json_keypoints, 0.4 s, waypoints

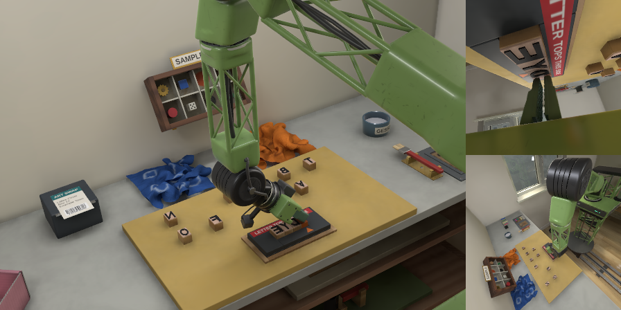R 703 3 55, -3 -70 -72, 100 -4 1, 6. Base. Camera -193 701 934, 74 -43 -52, -54 -84 -7
{"arm": {"points": [706.1, 86.3, 140.6, 689.8, 3.3, 54.5, 716.1, 2.2, 54.6]}, "base": [0.0, 0.0, 0.000]}

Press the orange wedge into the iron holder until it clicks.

{"arm": {"points": [706.1, 86.1, 130.1, 688.9, 3.4, 43.8, 717.1, 2.2, 43.9]}, "base": [0.0, 0.1, 0.000]}
